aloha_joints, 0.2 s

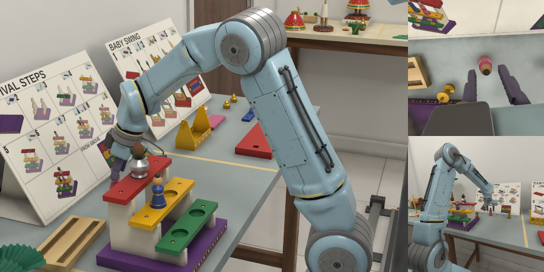R joints -5 21 -22 107 15 44 -53, 571 -83 58, 33 6 -94, 16 -99 0, 37. Torso joints 323. Camera -41 933 617, 34 -86 -37, -93 -37 0
[-0.090, 0.369, -0.381, 1.869, 0.259, 0.761, -0.933, 0.51, 0.323]

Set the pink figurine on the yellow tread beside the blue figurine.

[-0.083, 0.409, -0.379, 1.874, 0.318, 0.717, -0.966, 0.51, 0.323]
